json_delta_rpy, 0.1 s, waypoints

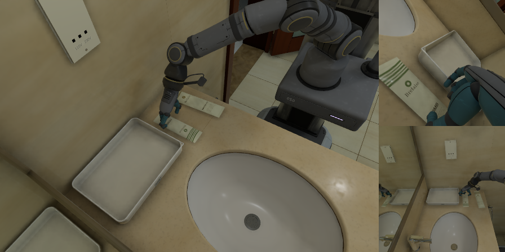R 490 -336 33, 0 0 -100, 100 2 0, 34, tips 13 7 92, 13 71 93, 5 37 62. Camera 840 18 698, -45 -36 -82, -55 83 -6

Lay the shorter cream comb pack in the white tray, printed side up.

{"arm": {"position": {"x": -1.8, "y": 3.4, "z": -20.4}, "rotation": {"roll": 0.0, "pitch": -0.2, "yaw": -1.1}, "thumb": {"thumb_x": -0.1, "thumb_y": -0.2, "thumb_z": 0.0}, "index": {"index_x": 0.0, "index_y": 0.2, "index_z": 0.0}, "middle": {"middle_x": 0.0, "middle_y": 0.1, "middle_z": 0.6}}}
